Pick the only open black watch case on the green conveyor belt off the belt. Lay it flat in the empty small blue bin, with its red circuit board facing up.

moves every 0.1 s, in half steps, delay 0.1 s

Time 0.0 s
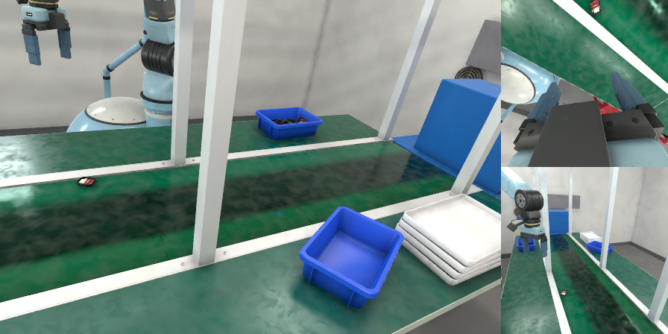C530 R376572486500600500469500405094e416465578

R500498500
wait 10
R503502497
R506510493499498498496
R512522487499496496500
R516532482500496494491
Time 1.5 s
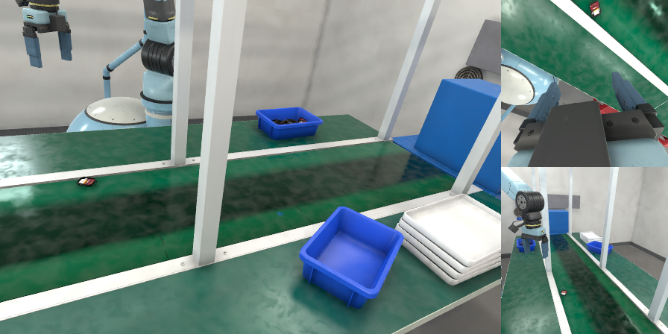C530 R377574485501600500470500405094e416465577

R523542478498494493500
R528550477498494491494
R533556474499494489500
R534560470497492489494
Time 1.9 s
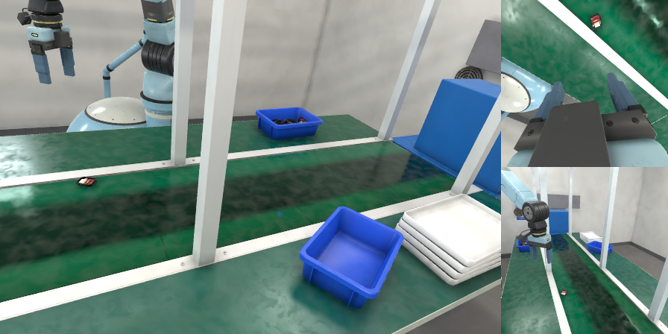C530 R383584480507600499474501403079e413467570

R537562467497492489500
R540566464497492489494
R540568464497492489500
R539566466498492487494
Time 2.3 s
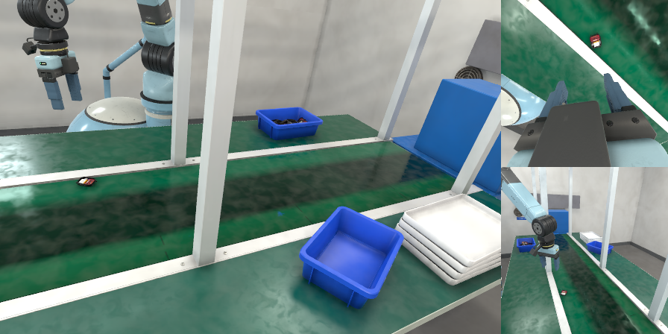C530 R391599472516599498480501402067e409471559

R537564465498492487500
R533562466497492489496
R532558468496492491500
R531552472496494491496
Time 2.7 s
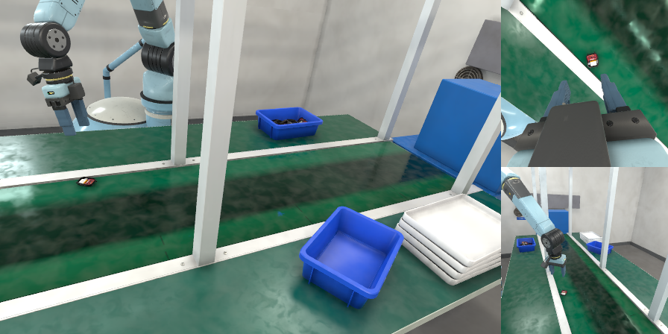C530 R399613465524597498487501401056e404478546

R525542478496494491500
R520534481498496493500
R514524487499498496500
R510514493499498498500
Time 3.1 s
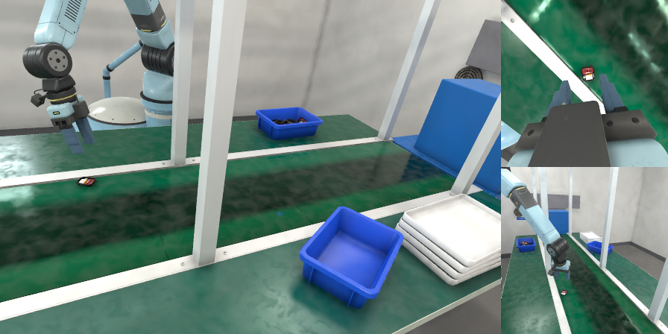C530 R404622460530595498490501400052e400485537

R503504497
hold
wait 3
R498496499
hold
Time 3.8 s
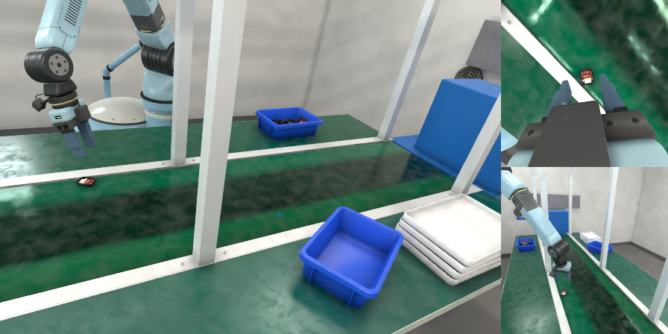C530 R405624459530595497491500400052e399486535

hold
R499498502
hold
hold
R500504500500500500492
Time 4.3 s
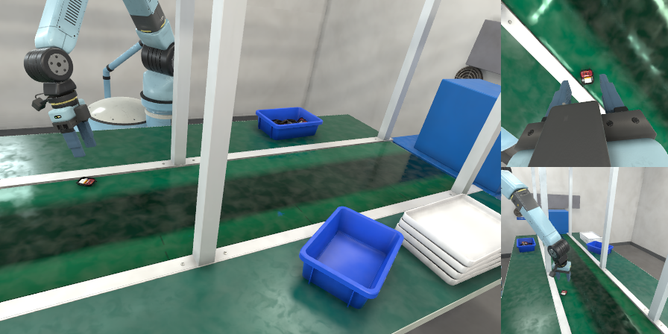C530 R405624459530595497491500400052e399486535

R501512498
R502522499
R501530498
R500538500
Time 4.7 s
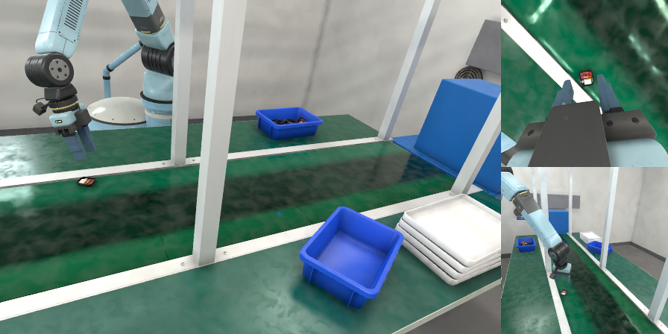C530 R405627459530595497491500400044e398487534

R500544500
R500546500
R501544498
R502540499
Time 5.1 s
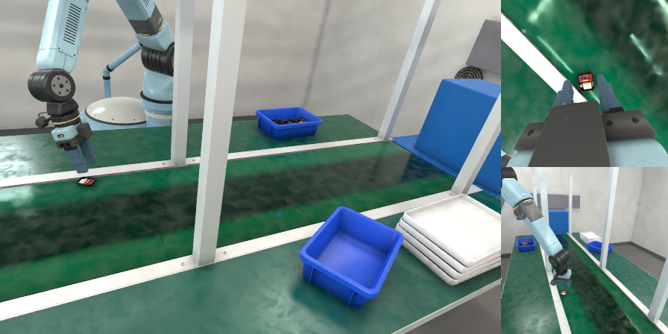C530 R405637459530595497491500400044e396492528

R502534499
R502524499
R501514498
R500506500
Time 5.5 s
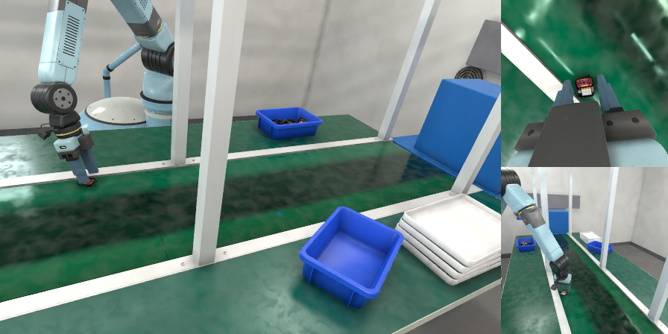C530 R406644458530595497491500400044e394497524

hold
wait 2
R500498500
R500502500
R500506500
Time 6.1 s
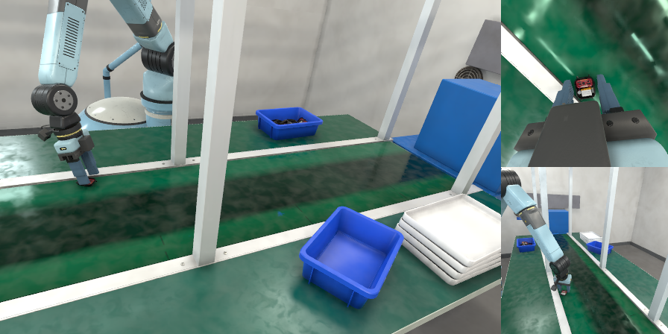C530 R406645458530595497491500400044e393497523

R500510500
R500510500
R500510500
R500508500
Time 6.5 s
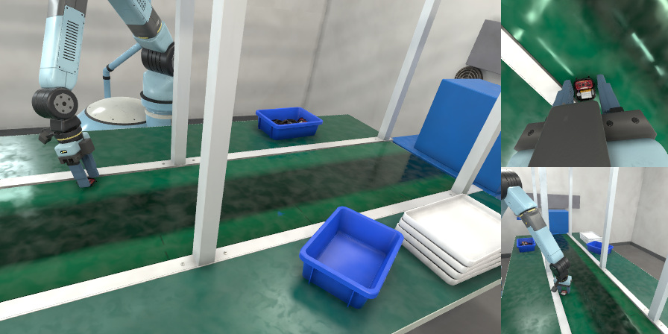C530 R406648458530595497491500400044e393499522

R500506500
hold
hold
hold
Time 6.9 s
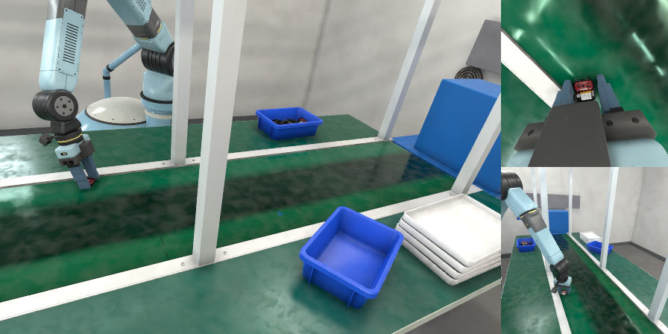C530 R406649458530595497491500400044e392500521

R499498502500500500493
hold
hold
hold
R498498499501500498493
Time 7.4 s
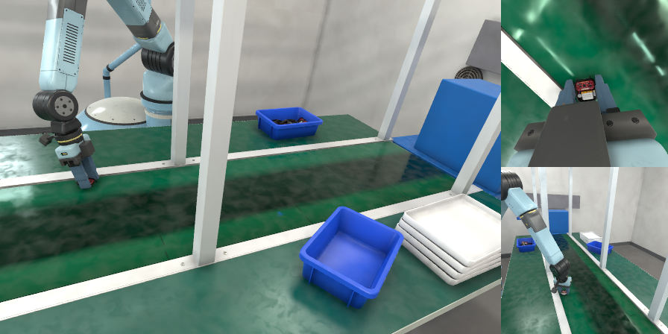C530 R406649459530595497491500400038e392500521

hold
R500498500500500500500
hold
hold
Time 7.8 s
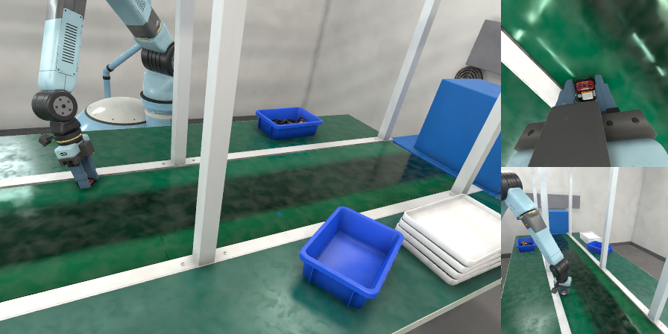C530 R406649458531595497491500400037e392500521

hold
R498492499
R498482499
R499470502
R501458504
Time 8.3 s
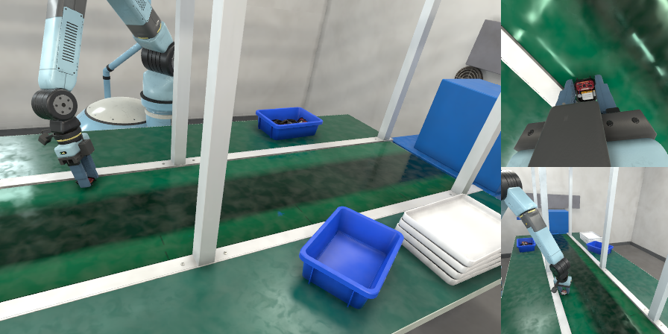C530 R406647458531595497491500400037e392499522

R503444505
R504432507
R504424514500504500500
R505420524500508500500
